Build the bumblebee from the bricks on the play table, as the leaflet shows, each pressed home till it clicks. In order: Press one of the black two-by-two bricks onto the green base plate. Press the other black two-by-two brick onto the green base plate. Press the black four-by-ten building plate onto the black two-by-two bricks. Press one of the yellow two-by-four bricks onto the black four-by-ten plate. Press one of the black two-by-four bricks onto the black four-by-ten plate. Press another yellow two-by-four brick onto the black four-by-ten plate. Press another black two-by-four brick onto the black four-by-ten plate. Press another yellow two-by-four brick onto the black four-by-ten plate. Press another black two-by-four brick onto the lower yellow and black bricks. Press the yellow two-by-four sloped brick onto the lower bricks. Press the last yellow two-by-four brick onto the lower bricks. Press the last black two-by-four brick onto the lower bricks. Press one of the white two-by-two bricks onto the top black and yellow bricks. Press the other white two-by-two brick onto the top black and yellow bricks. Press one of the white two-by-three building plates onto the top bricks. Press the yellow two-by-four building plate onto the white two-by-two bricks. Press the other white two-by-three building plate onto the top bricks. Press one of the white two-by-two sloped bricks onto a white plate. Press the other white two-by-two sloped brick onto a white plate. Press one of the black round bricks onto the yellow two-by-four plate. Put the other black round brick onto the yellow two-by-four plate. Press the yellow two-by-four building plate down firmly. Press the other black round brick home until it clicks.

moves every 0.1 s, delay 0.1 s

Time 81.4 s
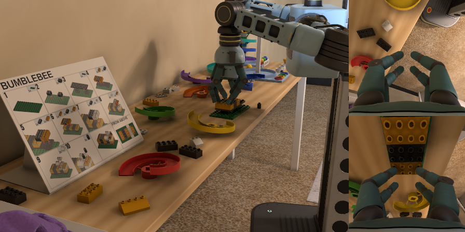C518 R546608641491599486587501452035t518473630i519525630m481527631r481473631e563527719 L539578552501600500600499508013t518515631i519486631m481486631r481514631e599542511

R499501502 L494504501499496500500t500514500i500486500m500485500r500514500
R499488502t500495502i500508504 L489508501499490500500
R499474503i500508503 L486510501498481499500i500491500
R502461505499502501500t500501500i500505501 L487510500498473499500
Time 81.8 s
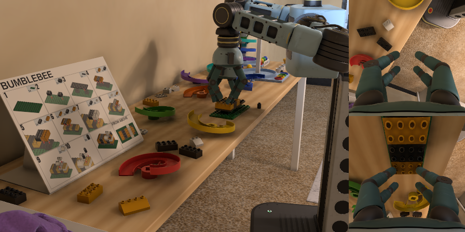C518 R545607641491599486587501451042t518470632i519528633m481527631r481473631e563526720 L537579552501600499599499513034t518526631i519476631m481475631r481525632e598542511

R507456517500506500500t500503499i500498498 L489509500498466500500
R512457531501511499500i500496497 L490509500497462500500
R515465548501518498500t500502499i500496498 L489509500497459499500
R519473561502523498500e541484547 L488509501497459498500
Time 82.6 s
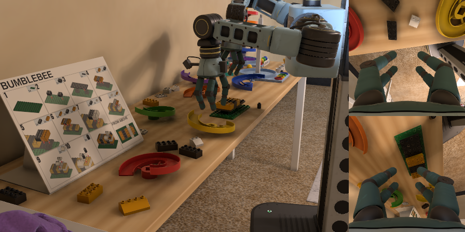C518 R553585669489599491564500424040t518472631i519528631m481527631r481473631e584516745 L528587551508600497551499586041t518529631i519472631m481471631r481528631e588540513

R523493572502529495500 L489509500499459498500
R523493572502529495500 L489510500499459498500
R523494572502528495500 L489510500500458497500
R523495572502528495500 L489510499500458497500
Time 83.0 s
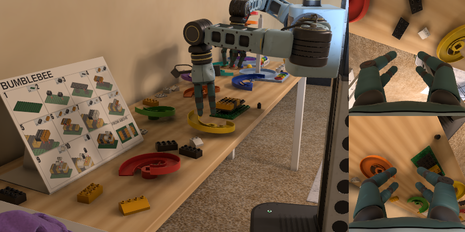C518 R560582694491599496534499406040t518472631i519528631m481527631r481473631e608524760 L523590551512599501502499600041t518529631i519472631m481471631r481528631e584540514

R522495572502528495500 L489511499500458497500
R522495571501527495500 L490511498500460498500
R521495567501523496500 L490512498501463498500
R520496561501518497500e536530492 L491512499501467498500
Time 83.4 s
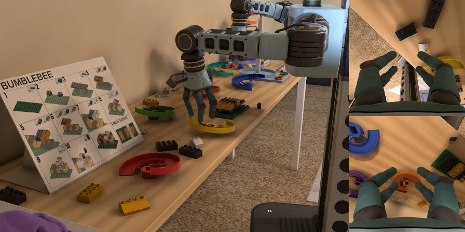C518 R567580720495600498501498400040t518472631i519528631m481527631r481473631e631539764 L519594551514599508452500587041t518529631i519472631m481471631r481528631e581541515

R517497551501512497500 L492516499501473499500
R514498542501507498500 L493520499501480500500
R510498531501504499500 L496520499501489500500
R508498522 L499517500
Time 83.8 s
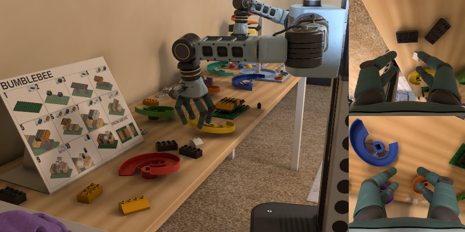C518 R572579738498600499484498401040t518472631i519528631m481527631r481473631e643548762 L516599550513598514426500567041t518529631i519472631m481471631r481528631e580541515

R505499512 L501510500
hold
hold
hold
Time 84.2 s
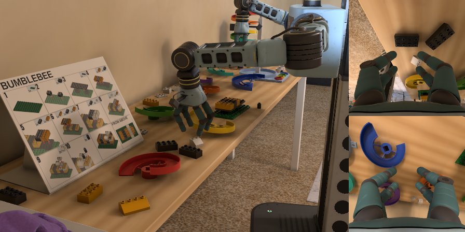C518 R575578745498600499482499402040t518472631i519528631m481527631r481473631e646550761 L515605550512598515421500562041t518529631i519472631m481471631r481528631e580542515

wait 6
R500500500 L501500501
hold
hold
hold
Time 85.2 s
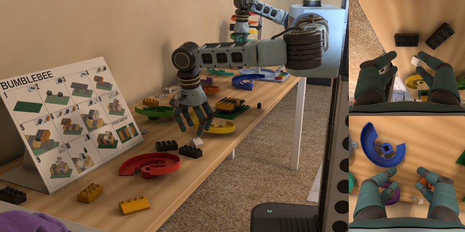C518 R574578745498600500482499402040t518472631i519528631m481527631r481473631e645550761 L515605551512598515422500562041t518529631i519472631m481471631r481528631e580542515

L500506499
L500514498499500500500
L499520498
L499522498
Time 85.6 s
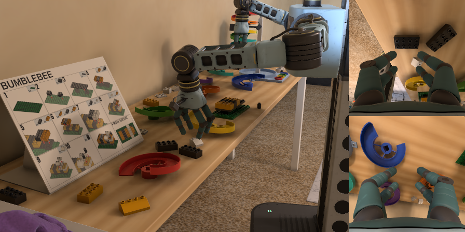C518 R574578745498600500482499402040t518472631i519528631m481527631r481473631e645550761 L515607550512598515422500562041t518529631i519472631m481471631r481528631e579542515

L500520499
L501516499
L501511500
L501507500
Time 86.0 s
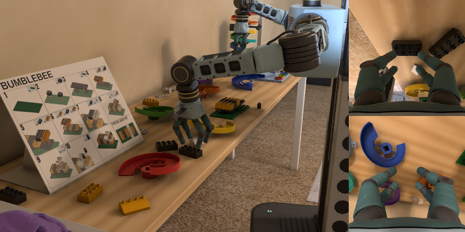C518 R574578745498600500482499402040t518472631i519528631m481527631r481473631e645550761 L515615550512598515422501562041t518529631i519472631m481471631r481528631e578544516

hold
hold
hold
Lt500495500i500505500m500505500r500494500
hold
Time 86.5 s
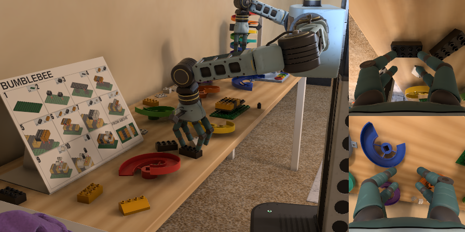C518 R574578745498600500482499402040t518472631i519528631m481527631r481473631e645550761 L515616550512598514422500562041t518529631i519472631m481471631r481528631e578544516

R501499500 Lt500499500i500505500m500506500r500494500
Li500501500m500506500r500496500
Lt500494499i500509498m500508498r500492498
Lt500487497i500518495m500515495r500484495
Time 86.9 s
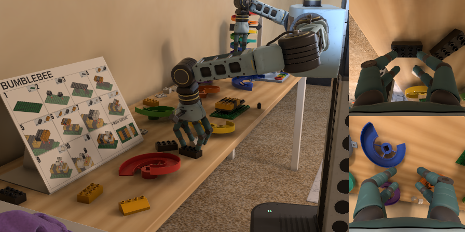C518 R574578745498600500482499402040t518472631i519528631m481527631r481473631e645550761 L515616550512598514422500562038t518527631i519473632m481478631r481521631e578544516

Lt500483495i500524492m500519492r500480492
hold
Lm500507497r500492496
Lr500496498
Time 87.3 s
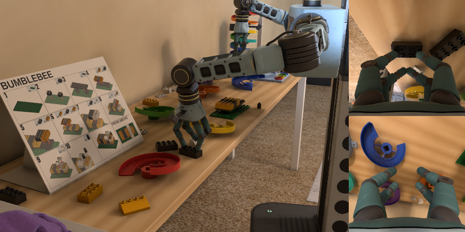C518 R574578745498600500482499402040t518472631i519528631m481527631r481473631e645550761 L515616550512598514422500562036t518526631i519473632m481493626r481506626e578544516

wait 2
L501493500
L501484500
L501472501500501500500t500487497i500520494m500501500r500499500
L502464504500504500500t500492498i500514496m500495502r500505502
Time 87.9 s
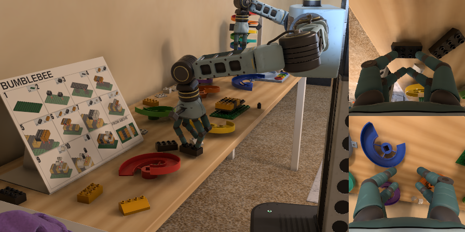C518 R574578745498600500482499402040t518472631i519528631m481527631r481473631e645550761 L515613550512598514422500562035t518525631i519474631m481493626r481506626e578543516

L506458515500511500500i500513496m500494502r500506502
L511456527500519500500t500491498i500515496m500497501r500503501
L516463541500529500500t500490497i500517495m500501499r500499499
L520471550500537500500t500488496i500519494m500505498r500495498
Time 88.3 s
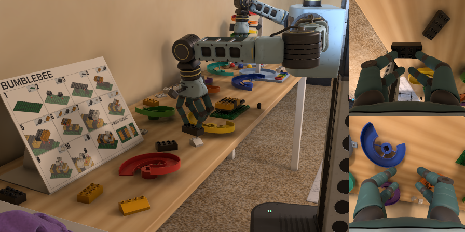C518 R574578745498600500482499402040t518472631i519528631m481527631r481473631e645550761 L517598556513598512432500573035t518525631i519474631m481489628r481510628e579542516

L521480553500541500500t500487496i500522493m500506498r500494498
L521485553500543500500t500485495i500524492m500507497r500493497
L521489552501543500500m500505498r500495498e470497517
L522491552501543500500e467497521
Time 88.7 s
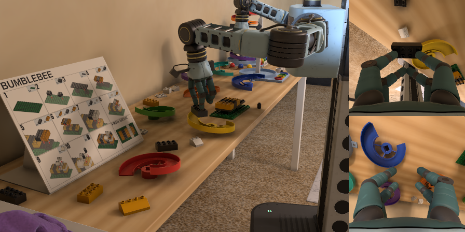C518 R574578745498600500482499402040t518472631i519528631m481527631r481473631e645550761 L524591575517599503476501597035t518525631i519474631m481493626r481506626e571541519

L522492552501543500500e466497525
L522494552501543500500e465499529
L521494552501543500500e465498534
L521495552501543500500e465496538
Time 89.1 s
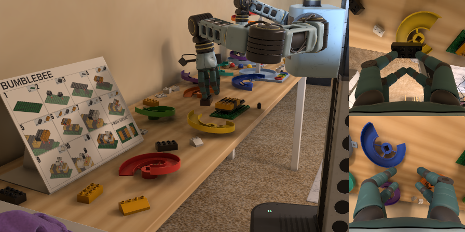C518 R574578745498600500482499402040t518472631i519528631m481527631r481473631e645550761 L530588591517599496523500597035t518525631i519474631m481493626r481506626e559540527

L522495552501543500500
L522495551501542500500
L522496551501542500500
L522496551502542500500e476491550
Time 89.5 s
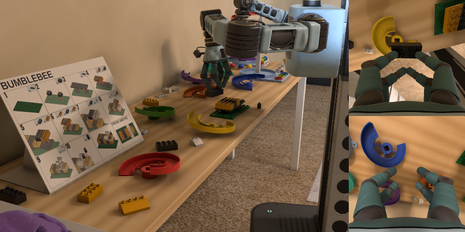C518 R574578745498600500482499402040t518472631i519528631m481527631r481473631e645550761 L538586612511599487574501567035t518525631i519474632m481493626r481506626e547539542

Re499499500 L522497551502543500500e480486552
L522498551502543500500e484486555
L522498551501543500500e487492556
L522500551502542500500
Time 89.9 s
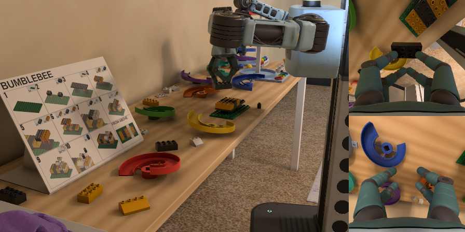C518 R574578745498600500482499402040t518472631i519528631m481527631r481473631e645550761 L545586631503599484598500520035t518524631i519474631m481493626r481506626e538535561

L523501554502542499500
L523504556502540499500
L522512554501533500500
L520520547501524500500
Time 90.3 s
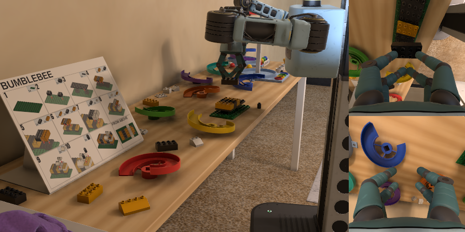C518 R574578745498600500482499402040t518472631i519528631m481527631r481473631e645550761 L553586651496599485595499469035t518524631i519474632m481493626r481506626e536535582

L514528532502514500500
L508531518502507500500
L503528506502503500500
L501522501
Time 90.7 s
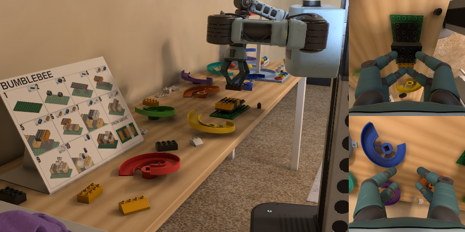C518 R574578745498600500482499402040t518472631i519528631m481527631r481473631e645550761 L557596662493599486588499453035t518524631i519474632m481493626r481506626e538538596

L500512499
L500505499
hold
hold
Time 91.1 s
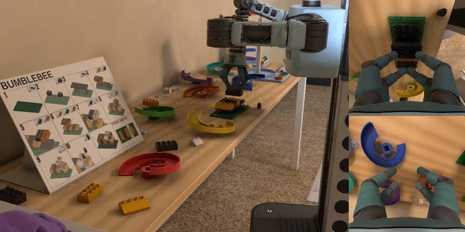C518 R574578745498600499482499402040t518472631i519528631m481527631r481473631e645550761 L557600662493599487588500452035t518524631i519474632m481493626r481506626e538541597

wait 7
L501502498500500501500
L502506498501500502500
L502510499
L502512499501500502500
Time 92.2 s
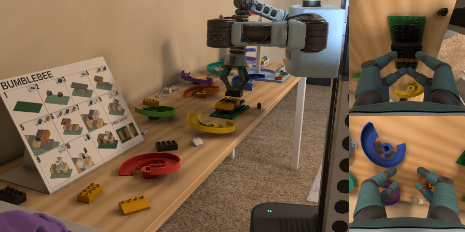C518 R574578745498600499482499402040t518472631i519528631m481527631r481473631e645550761 L557602662492599487588501452035t518524631i519474632m481493626r481506626e538541596

L500511498
L500510496
L499508497
L500506498t500486496i500524492
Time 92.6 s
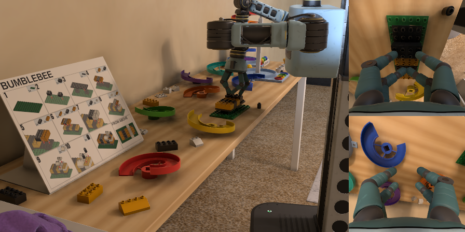C518 R574578745498600499482499402040t518472631i519528631m481527631r481473631e645550761 L557606661491599488588502452035t518524631i519474631m481493626r481506626e538543596

L500506498t500490497i500518494m500498500r500502500
L501506498t500497499i500507498m500488504r500513504
L501508498t500502500i500500499m500481505r500520505
L501510498t500503501i500499500m500483504r500519504
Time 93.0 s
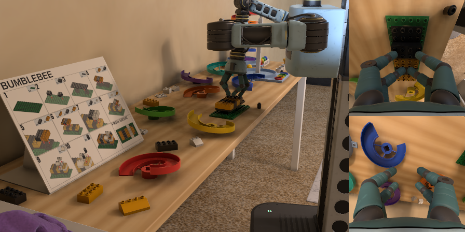C518 R575578745498600499482499402040t518472631i519528631m481527631r481473631e645550761 L557607661491599488588503452035t518524630i519473631m481487628r481512628e538544596

L500511498t500504501r500512502
L500512497
L500514496t500505502
L500515496t500506502
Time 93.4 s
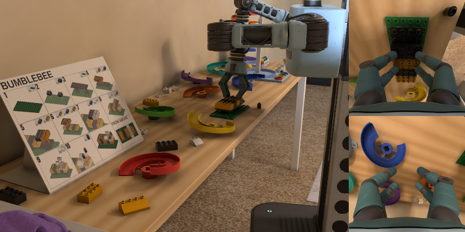C518 R575578745498600500482499402040t518472631i519528631m481527631r481473631e645549761 L557608661491599489588503452036t518524629i519472630m481474631r481527631e537544596

L500515497t501507503i500500501
Lt501508503
Lt501509503
hold
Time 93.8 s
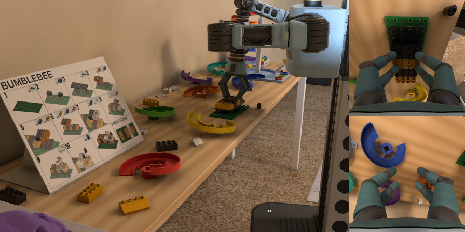C518 R575578745498600500482499402040t518472631i519528631m481527631r481473631e645549761 L557609661492599490588502452036t518524629i519472630m481473631r481527631e537545595

Lt501510504i500501502
L500512498t501511504
L500501499t501512504
L501488500
R500499499 L500475499498497502500t501512503
L498464497499493502500t500503500i500498500m500498500r500501500
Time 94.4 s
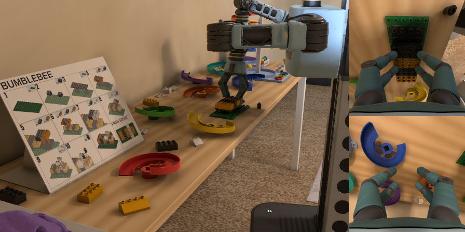C518 R574579745498600499482499402040t518472631i519528631m481527631r481473631e645550761 L557608661492599489588502452042t519532633i519473632m481473631r481527631e537544595

L490463490499483501500t499495498
L481468483499474500500t499493498i500499499
L473477478499466500500r500501500
L470485476499462500500
